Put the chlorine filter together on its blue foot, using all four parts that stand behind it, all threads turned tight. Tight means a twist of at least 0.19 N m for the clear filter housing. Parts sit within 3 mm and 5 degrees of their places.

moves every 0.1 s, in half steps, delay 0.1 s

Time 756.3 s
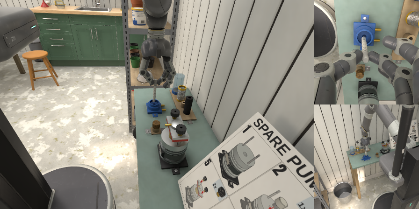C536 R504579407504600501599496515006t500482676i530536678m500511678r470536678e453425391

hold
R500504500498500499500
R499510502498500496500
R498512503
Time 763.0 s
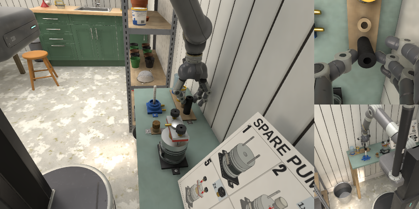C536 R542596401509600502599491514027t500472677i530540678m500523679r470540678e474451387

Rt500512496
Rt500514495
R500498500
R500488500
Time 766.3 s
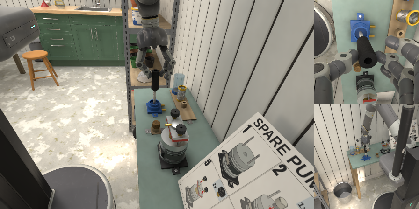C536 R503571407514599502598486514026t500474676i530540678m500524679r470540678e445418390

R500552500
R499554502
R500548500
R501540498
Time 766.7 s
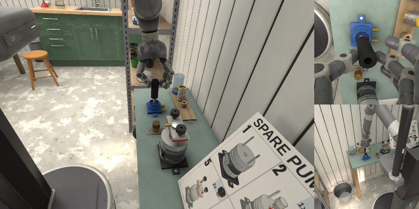C536 R503583407514599502598486514026t500474676i530540678m500524679r470540678e452425393

R498530499
R497522500
R500512500
R500508500
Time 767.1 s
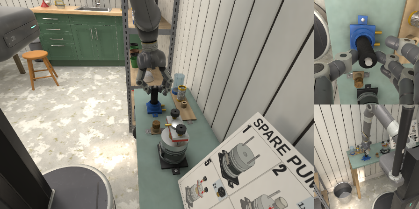C536 R503590407514599502598486514026t500474676i530540678m500524679r470540678e456431394

hold
hold
R500500500500502500500t500501500m500497499
Rm500499500
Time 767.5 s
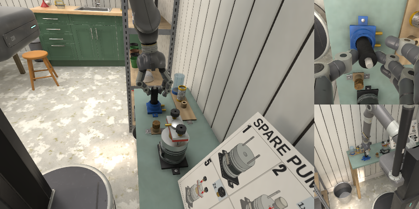C536 R503591407514599502598486514026t500474676i530540678m500524679r470540678e457431394

Rt500499500i500501500m500501500r500501500
Rt500498500i500503500m500501500r500503500
Rt500497500i500504500m500502500r500504500
Rt500496500i500505500m500503500r500505500
Rt500483500i500511500m500518499r500511500
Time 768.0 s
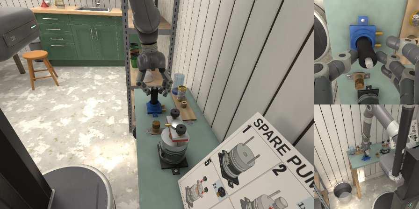C536 R503591407514599502598486513032t500471676i530543678m500527680r470543678e456431395

Rt500483500
Ri500505500r500505500
Ri500498500m500505499r500498500
R500498500t500497500i500495500r500495500
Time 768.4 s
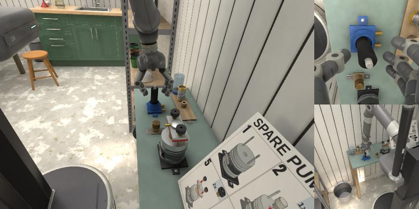C536 R503591407514599502598486513064t500456676i530551678m500543679r470551678e456431395

R500484500i500493500r500493500
R501466498
R506446502500500503500
R515436509
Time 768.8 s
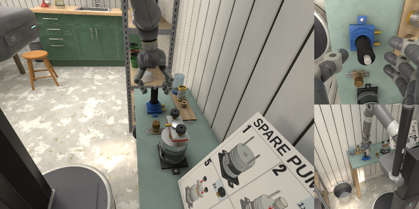C536 R503586407514599502598486513066t500454676i530545679m500543678r470545679e453427393

R543454526499500504500
R572482541
R591504550499500504500
R594512552499500504500
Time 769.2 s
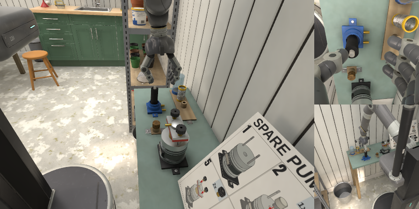C536 R515578414511599502599489513066t500454676i530544679m500543678r470544679e454430395

R591512550499500504500
R583514546
R563512533
R540508521
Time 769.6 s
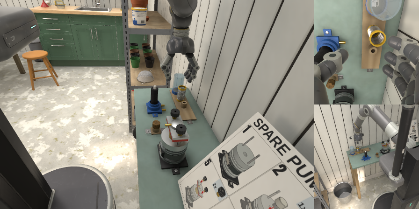C536 R532580424508600501599492513066t500454676i530544679m500543678r470544679e461441399

R518502509501498498500
hold
hold
hold
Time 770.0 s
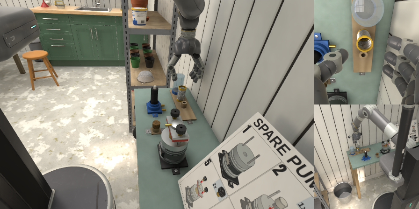C536 R537582426508600501599492514066t500454676i530544679m500543678r470544679e464446400

R499510502
R500522500
R500536500
R500546500
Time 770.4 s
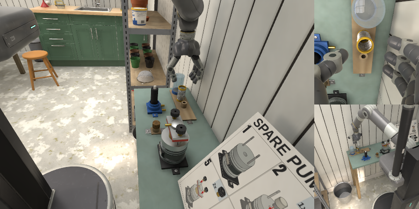C536 R537585427508600501599492514066t500454676i530544679m500543678r470544679e465449401

R500552500
R500550500
R500538500
R500526500
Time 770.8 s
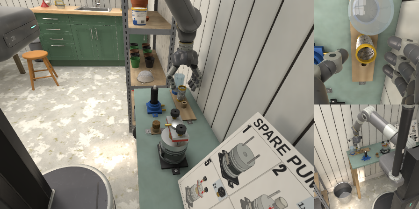C536 R537596427508600501599492514066t500454676i530544679m500543678r470544679e468456402

hold
R498504499
hold
hold
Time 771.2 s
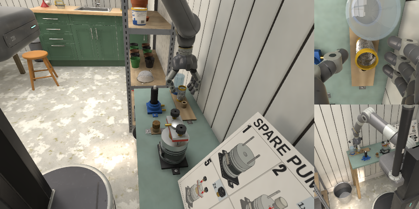C536 R537598427508600501599492514066t500454676i530544679m500543678r470544679e468457402

Rt500513500m500489500
Rt500517499m500488500
Rt500515500m500488500
Rm500488500
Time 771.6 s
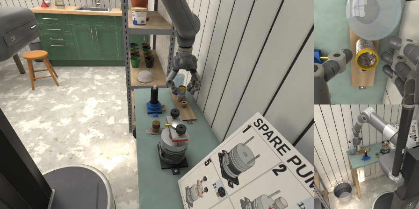C536 R537598427508600501599492514043t500467676i530544679m500533679r470544679e468457402

Rt500504500
Rt500503500m500492500
Rt500505499m500489498
R500500500t500508498m500486496
Rt500510497m500484495
Rt500512497m500484495
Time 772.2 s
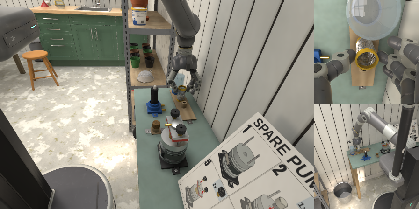C536 R537598427508600501599492514035t500469676i530544679m500527679r470544679e468457402

Rt500514496m500484495
Rt500516495
R500498500
R500486500
R500472500499500502500
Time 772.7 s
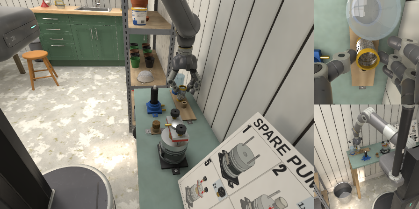C536 R537597427508600501599492514034t500471676i530544679m500529679r470544679e468456402

R500452500499500504500
R500432500501502506500
R501414498501502506500
R496406495498500506500
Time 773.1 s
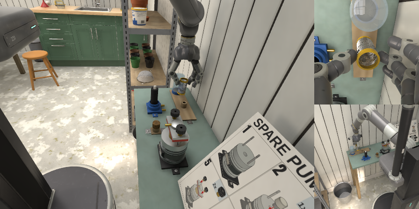C536 R537586427505600501599494513034t500471676i530544679m500529679r470544679e466451400

R481406488497500508500
R461418478498500509500
R440446464498500509500
R424472451498500509500
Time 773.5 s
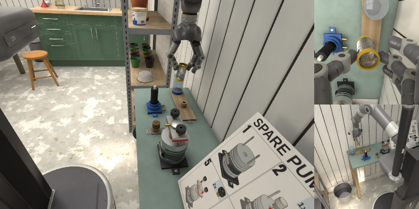C536 R529566422500600500599500513034t500472676i530544679m500529679r470544679e458433395

R416488448498500509500e465450480
R418498449498500509500
R425508457498500509500
R438516462
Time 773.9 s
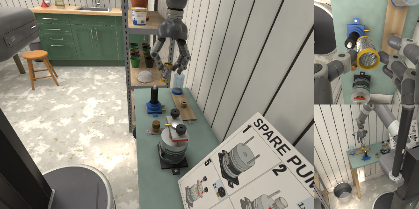C536 R513565412495600500599505513034t500472676i530544679m500529679r470544679e452425391

R464522478499500504500
R485524491499500504500
R495516496
hold
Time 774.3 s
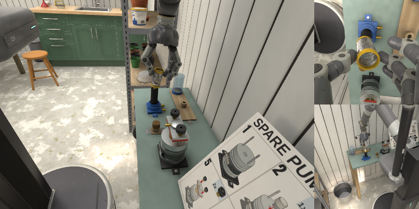C536 R506570408492600499599508513034t500472676i530544679m500529679r470544679e452424390

hold
hold
hold
R500504500
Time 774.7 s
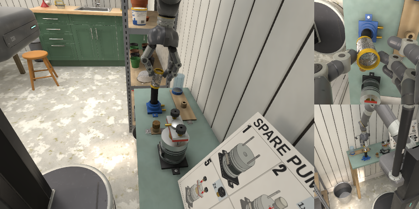C536 R506569408492600499599508513034t500472676i530544679m500529679r470544679e452424390

R498506499500500497500
R500508500
R500508500
R500508500
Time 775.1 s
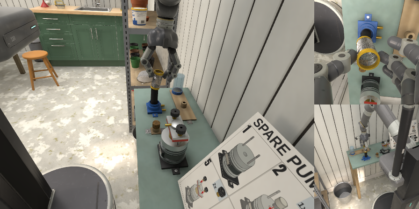C536 R506571408494600499599507513034t500472676i530544679m500529679r470544679e452424390

R498506499
R496504499501500498500
R493506500501500496500
R491506498500500490500
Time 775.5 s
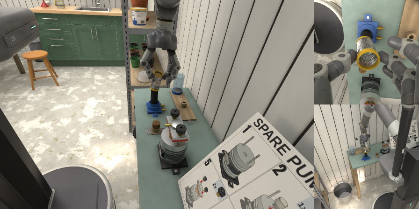C536 R505573408495600500599505513034t500472676i530544679m500529679r470544679e452424390

R491506498502500484500
R490504500503500487500
R493502500500498493500
hold
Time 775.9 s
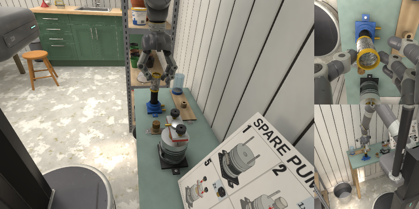C536 R504574407504600501599496514034t500472676i530544679m500529679r470544679e449422391

hold
hold
R498510499501500496500
R497524498502500491500
